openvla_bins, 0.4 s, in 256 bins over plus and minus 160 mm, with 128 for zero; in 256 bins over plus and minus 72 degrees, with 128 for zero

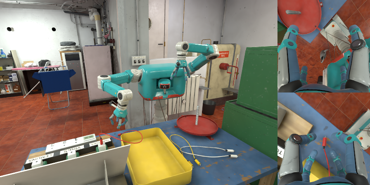R -135 200 967, -26 86 44, 95 13 30, 47, tips 0 -31 123, 31 0 123, 0 30 123, -31 0 124. L 305 -111 1097, 3 95 30, -96 11 -25, 126, tips 0 73 123, 73 0 123, 0 -73 123, -73 0 123. Base. Camera 569, -3 -95 -30

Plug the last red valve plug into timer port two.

130 130 131 130 127 130 96 128 128 128 128 128 128 128 128 128 128 128 128 128 128 128 128 128 128 255 128 128 128 128 128 128 128 128 128 128 128 128 128 128 128
